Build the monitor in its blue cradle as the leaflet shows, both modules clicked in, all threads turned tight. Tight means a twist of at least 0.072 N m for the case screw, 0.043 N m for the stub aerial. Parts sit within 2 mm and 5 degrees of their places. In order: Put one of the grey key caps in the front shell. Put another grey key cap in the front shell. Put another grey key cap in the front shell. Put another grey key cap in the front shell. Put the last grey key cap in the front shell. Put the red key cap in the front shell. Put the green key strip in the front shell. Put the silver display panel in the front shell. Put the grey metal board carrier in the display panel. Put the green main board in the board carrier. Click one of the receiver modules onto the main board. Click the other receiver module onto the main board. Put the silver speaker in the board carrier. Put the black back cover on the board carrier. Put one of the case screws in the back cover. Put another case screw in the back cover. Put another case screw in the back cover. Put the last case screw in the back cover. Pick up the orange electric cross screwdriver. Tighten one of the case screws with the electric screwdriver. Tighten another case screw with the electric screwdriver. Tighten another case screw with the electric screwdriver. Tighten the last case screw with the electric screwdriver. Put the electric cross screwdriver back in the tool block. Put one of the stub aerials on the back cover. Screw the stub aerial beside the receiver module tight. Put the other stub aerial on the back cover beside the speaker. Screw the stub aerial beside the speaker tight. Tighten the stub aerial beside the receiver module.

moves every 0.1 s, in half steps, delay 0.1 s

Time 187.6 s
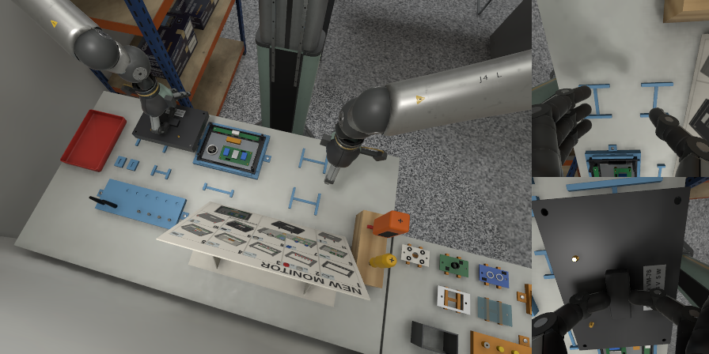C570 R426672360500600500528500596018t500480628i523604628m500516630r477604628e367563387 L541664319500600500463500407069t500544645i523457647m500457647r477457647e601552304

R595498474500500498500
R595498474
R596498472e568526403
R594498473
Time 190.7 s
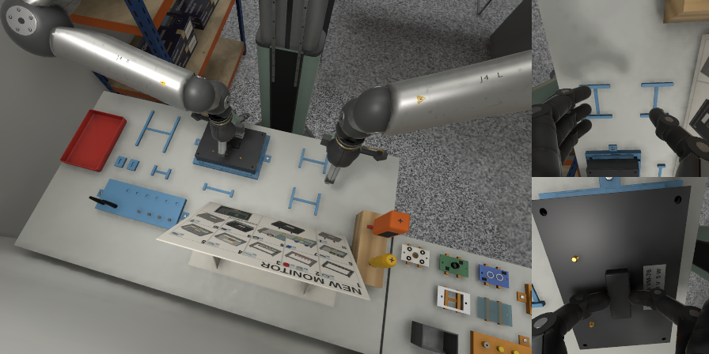C570 R466684347502600501528498596018t500480628i523604628m500516630r477604628e397582355 L541664319500600500463500407069t500544645i523457647m500457647r477457647e601552304

hold
hold
hold
R500496502
R500494502500500498500
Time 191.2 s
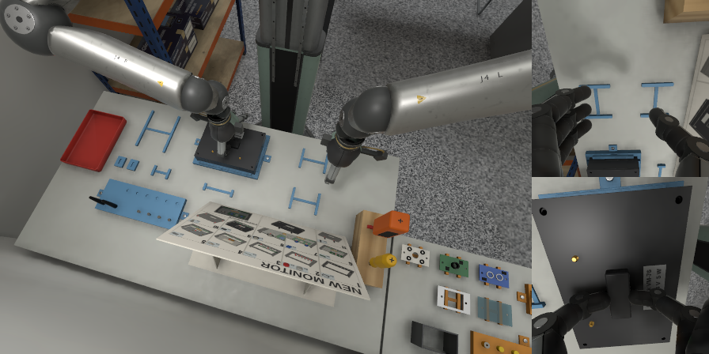C570 R466684348503600501528498596018t500480628i523604628m500516630r477604628e397582355 L541664319500600500463500407069t500544645i523457647m500457647r477457647e601552304

R500496502
R500502502
hold
hold
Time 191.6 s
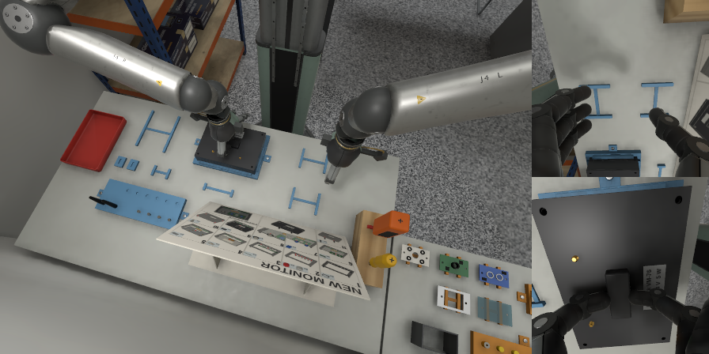C570 R466684348503600501528498596018t500480628i523604628m500516630r477604628e397582355 L541664319500600500463500407069t500544645i523457647m500457647r477457647e601552304

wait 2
R498500502t500509495m500485492
Rt500499500m500499500
Rm500500501
Rt500499500m500501500
Rt500499500
Rt500499500m500501500
Rt500496500m500504500
Rt500495500m500504499
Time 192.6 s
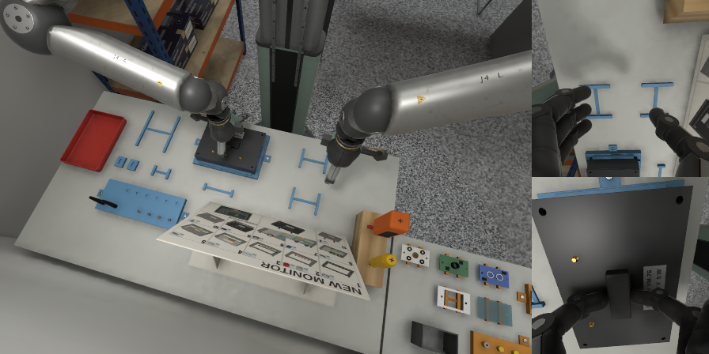C570 R466684348503600501528498596024t500478628i523604628m500519631r477604628e397582355 L541664319500600500463500407069t500544645i523457647m500457647r477457647e601552304

Rt500497500
Rt500500501
R500494502i500499501r500499501
R500488502
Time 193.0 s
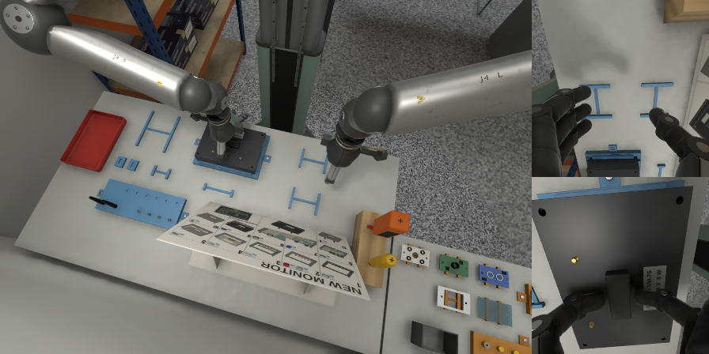C570 R466684348503600501528498596029t500475629i523604628m500522630r477604628e397582355 L541664319500600500463500407069t500544645i523457647m500457647r477457647e601552304

R500482500t500501500
R500482500
R498486502
hold
